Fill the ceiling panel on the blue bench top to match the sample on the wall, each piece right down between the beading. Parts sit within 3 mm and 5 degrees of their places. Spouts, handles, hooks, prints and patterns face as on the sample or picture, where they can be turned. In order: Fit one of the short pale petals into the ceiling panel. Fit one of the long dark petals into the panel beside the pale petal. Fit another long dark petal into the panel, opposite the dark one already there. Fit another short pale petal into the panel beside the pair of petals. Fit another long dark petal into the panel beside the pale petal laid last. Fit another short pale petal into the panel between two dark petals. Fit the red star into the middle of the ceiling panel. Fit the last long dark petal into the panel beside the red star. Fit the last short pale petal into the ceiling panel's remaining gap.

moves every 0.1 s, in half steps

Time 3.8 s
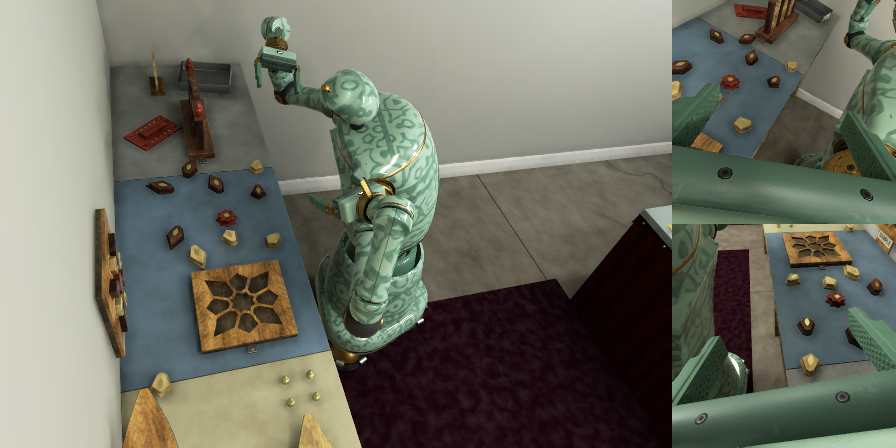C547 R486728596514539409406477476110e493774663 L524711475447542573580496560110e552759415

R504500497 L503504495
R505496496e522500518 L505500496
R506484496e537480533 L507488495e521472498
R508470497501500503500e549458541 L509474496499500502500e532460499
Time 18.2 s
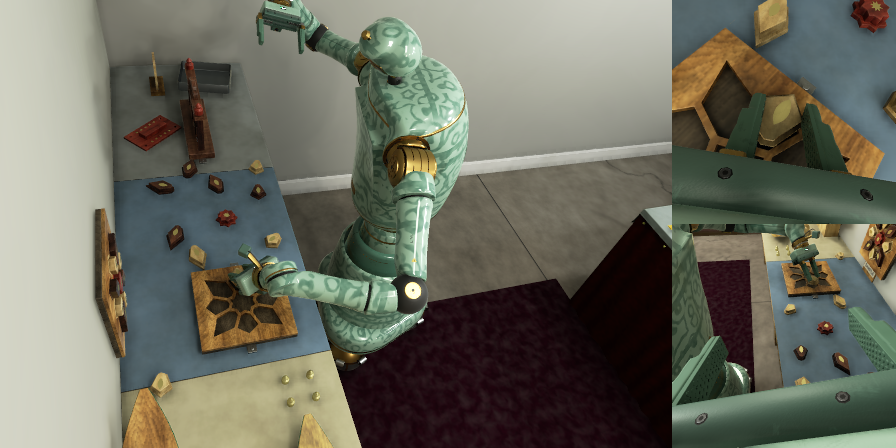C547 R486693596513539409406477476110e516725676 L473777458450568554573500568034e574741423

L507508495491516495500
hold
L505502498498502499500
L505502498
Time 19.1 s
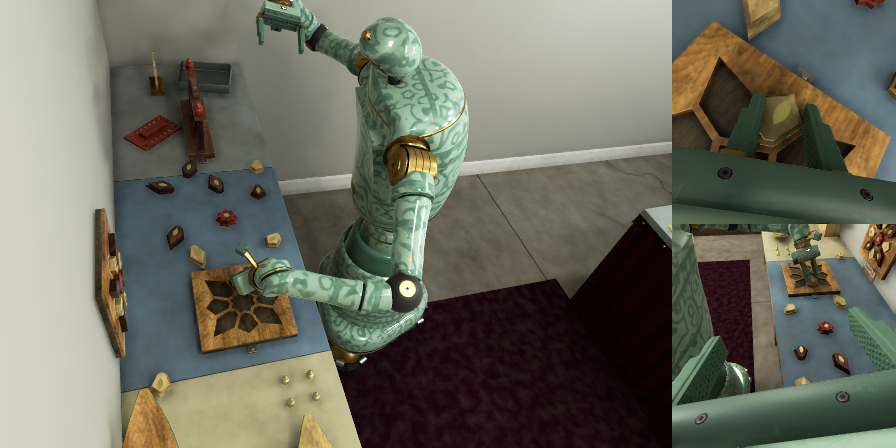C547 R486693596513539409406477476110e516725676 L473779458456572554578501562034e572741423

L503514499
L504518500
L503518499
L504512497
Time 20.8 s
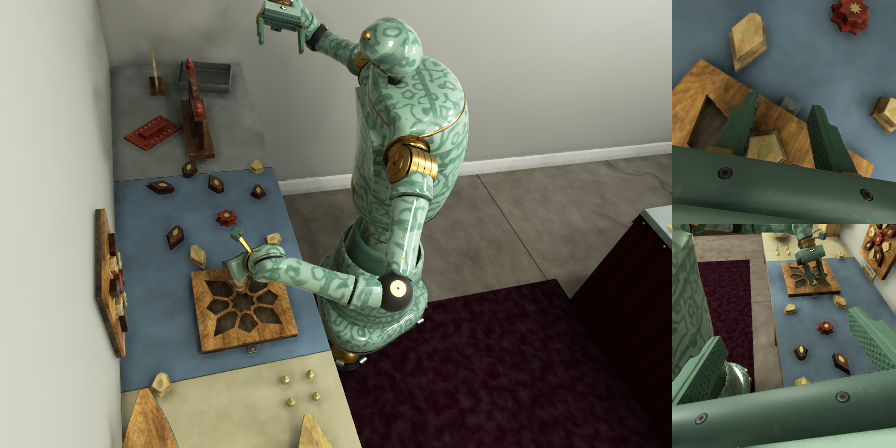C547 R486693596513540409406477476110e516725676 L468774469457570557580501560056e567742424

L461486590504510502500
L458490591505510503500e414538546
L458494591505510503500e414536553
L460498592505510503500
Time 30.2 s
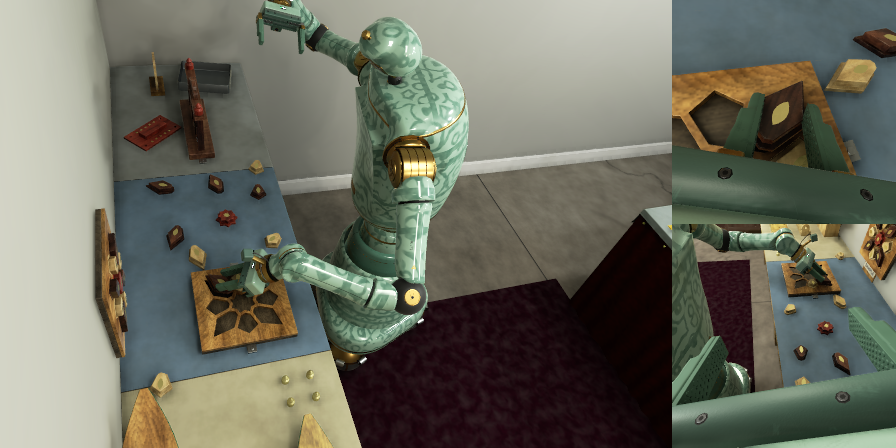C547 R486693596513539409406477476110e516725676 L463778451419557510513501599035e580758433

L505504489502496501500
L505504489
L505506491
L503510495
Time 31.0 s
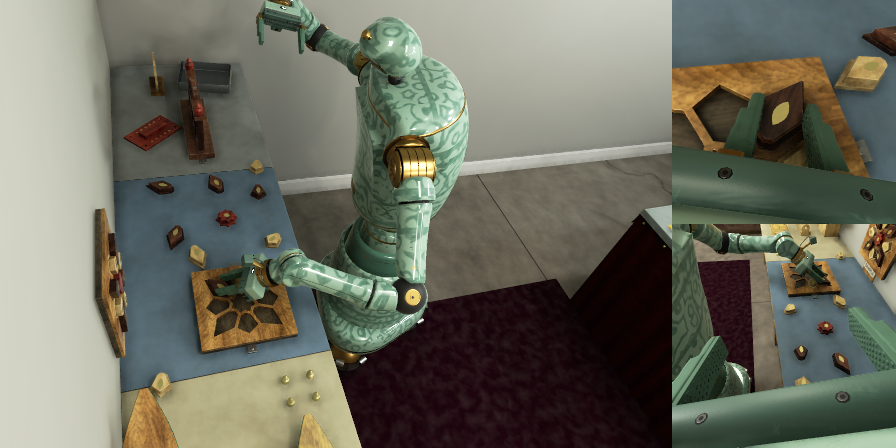C547 R486693596513539409406477476110e516725677 L463781450418556508511501599035e581760435

hold
hold
L505506498501500498510
L505506498501500498509
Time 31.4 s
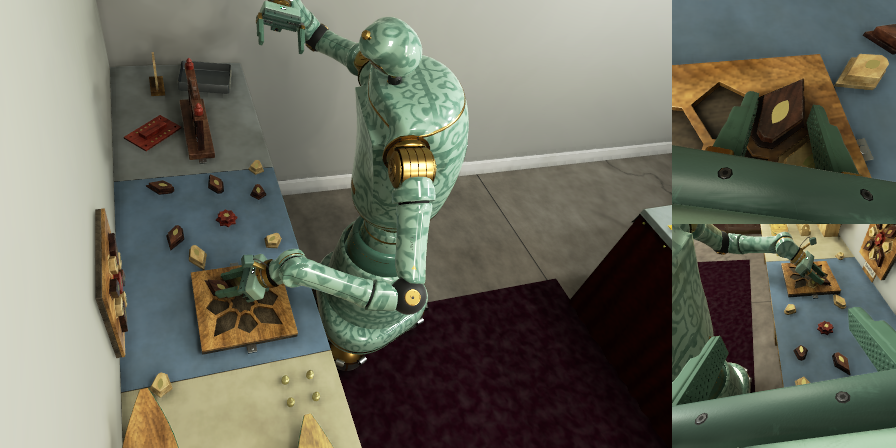C547 R486693596513539409406477476110e516725676 L463782450418557508511501599045e581760435

L504502497
L502486496
L504470497
L507454495
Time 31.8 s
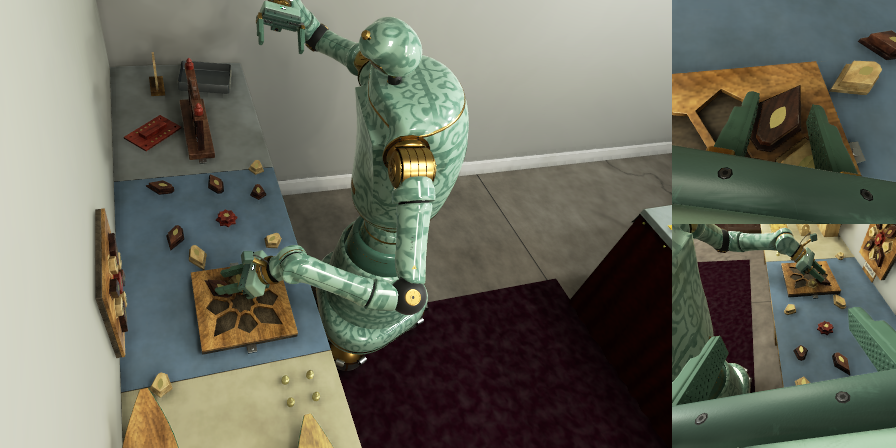C547 R486693596513539409406477476110e516725676 L463778450418557508511501599044e580758434

L512444495501500503500
L523446494
L532456494
L534470495
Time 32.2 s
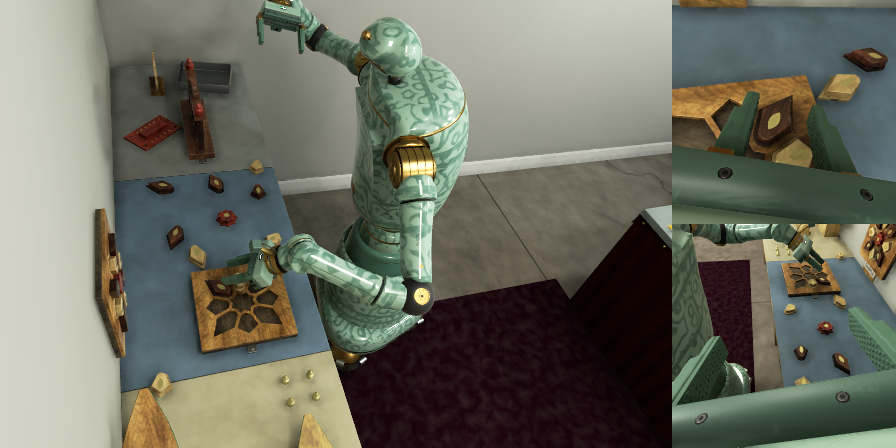C547 R486693596513539409406477476110e516725676 L468765449418556508511501599044e583753430

L530484495
L519494494
hold
hold
L504504497
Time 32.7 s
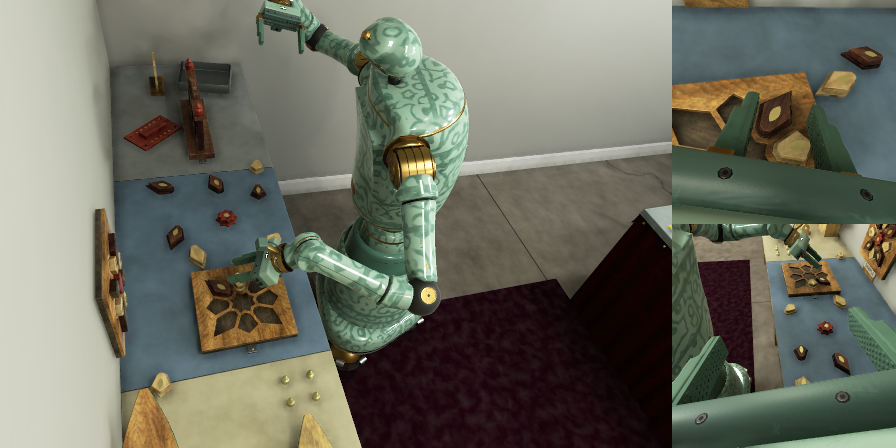C547 R486693596513539409406477476110e516725676 L470764449418556508511501599044e586751429

hold
L504502502
L500500509502504501500
L496498521505510503500
L493496532508516506500
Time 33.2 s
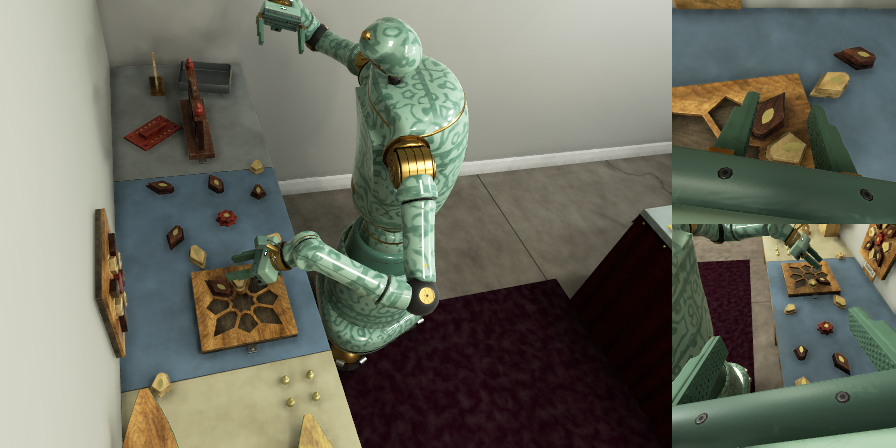C547 R486693596513539409406477476110e516725676 L469763452417555512514499599044e585752429

L491494545509520509500
L487486556512524513500e462506501
L486480567515528514500e458504499
L485472573516530517500e454506501
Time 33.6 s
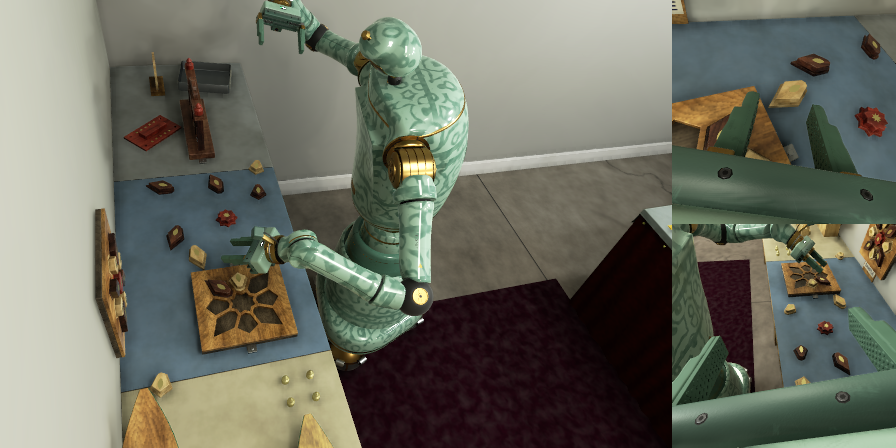C547 R486693596513540409406477476110e516725676 L466760464417547531531493595044e581753429

L485464578519530521500e452508507
L487454579523530525500e449510508
L486446576527528527500e446510508
L484440571528524528500e441508510
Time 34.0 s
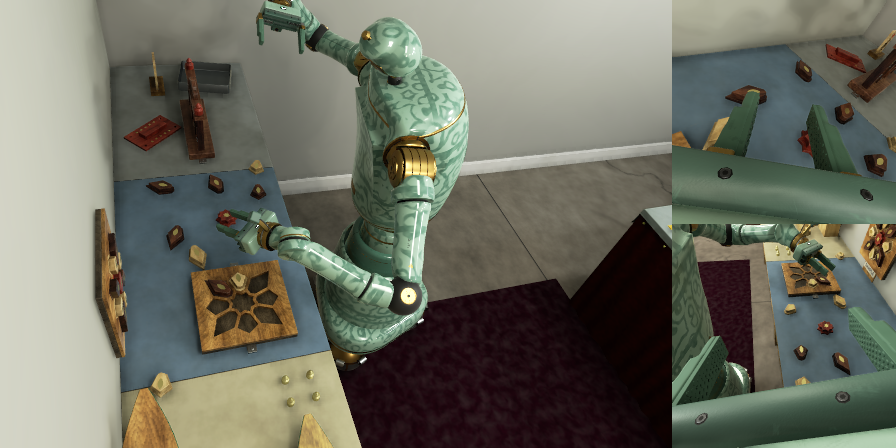C547 R486693596513539409406477476110e516725676 L462752480419529552550487586044e574753430

L483432563529520531500e440506512
L482430553530514529500e437506513
L477432540531508527500e435502512
L470438527531502523500e435494509
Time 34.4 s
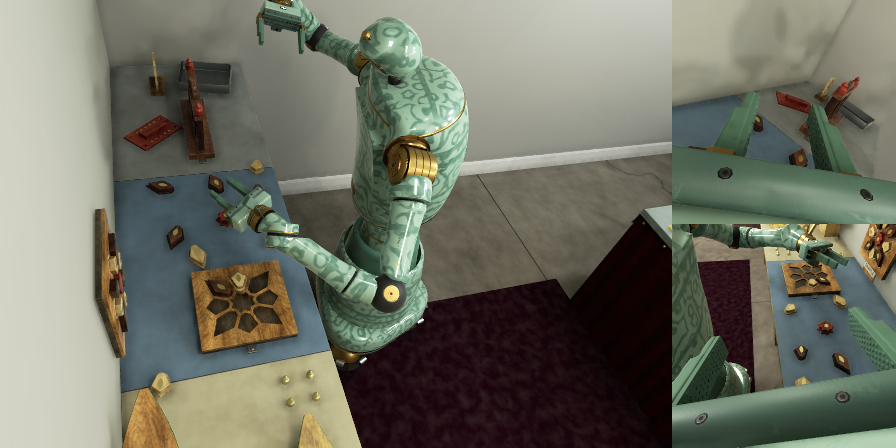C547 R486693596513539409406477476110e516725676 L456734495424495565564481574044e565754431

L464448518529494517500e433486508
L459458510528488512500e431480507
L453472503522482505500
L446492495515478497500e432470506
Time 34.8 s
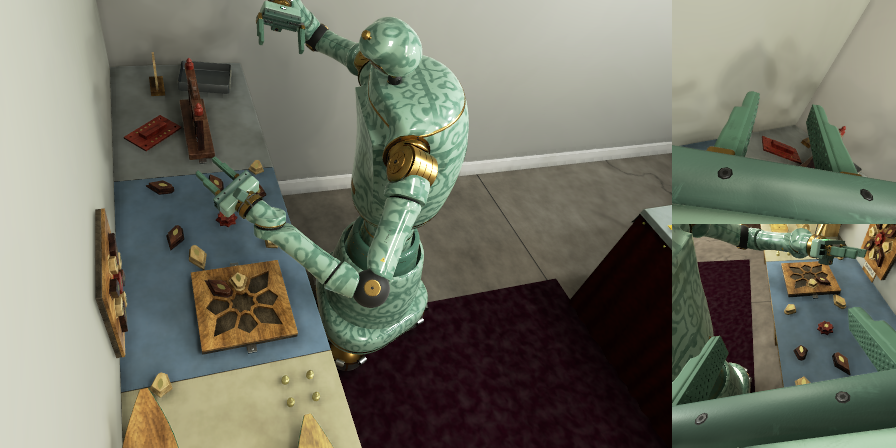C547 R486693596513539409406477476110e516725676 L446724499420477556560472574044e554752433

L446508492510476489500e433468508
L446526492504474484500e433464508
L450540492496474478500e435464509
L454554490490476472500e438464511
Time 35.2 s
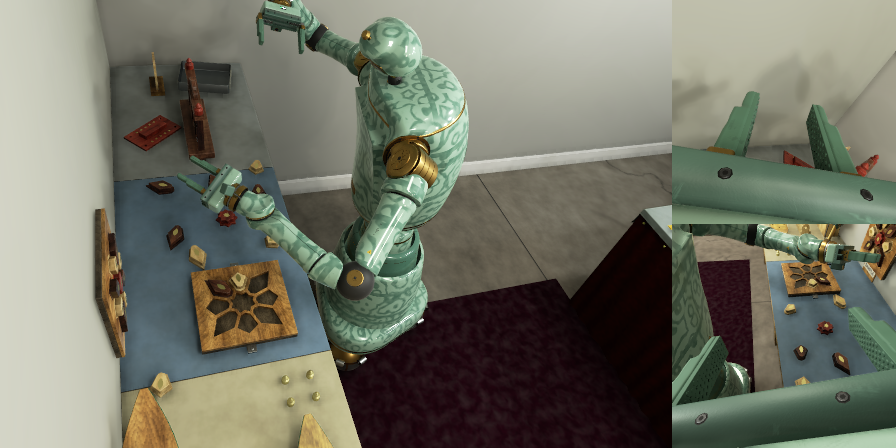C547 R486693596513540409406477476110e516725676 L434728499409484539542464583044e544746433

L462564492485478468500e441462515
L471570490481482468500e444464516
L482572491475484465500e448466518
L489574490474488464500e450468519
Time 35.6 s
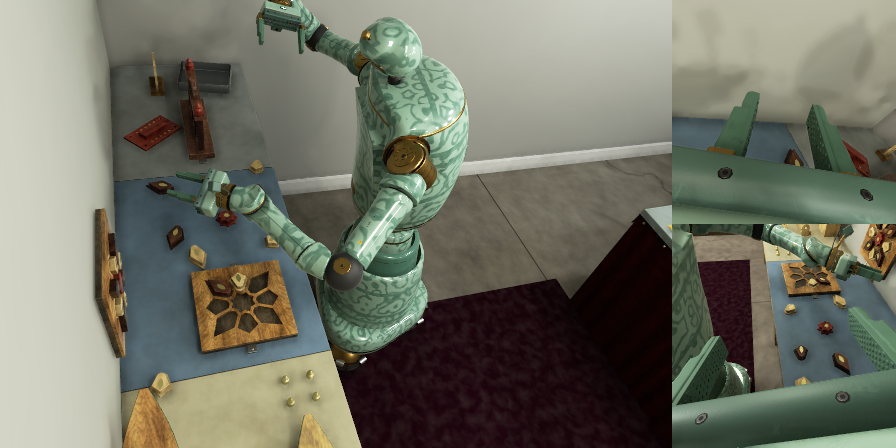C547 R486693596513539409406477476110e516725676 L427741498404508528524468592044e537739434

L497570489474492464500e452468518
L505566487474494467500
L510560485475496469500
L514552487476498472500
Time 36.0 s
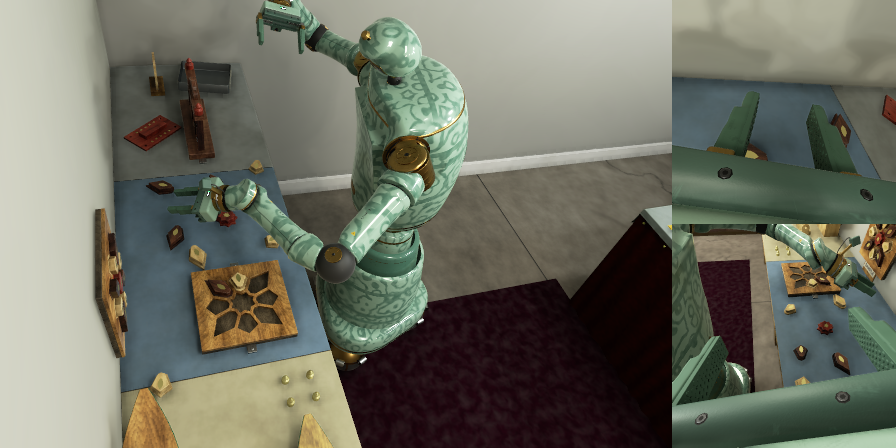C547 R486693596513539409406477476110e516725676 L426757496410540517512485598044e532733435

L515542488480498474500
L515534488482500477500
L513528488486500484500
L510520489490500488500
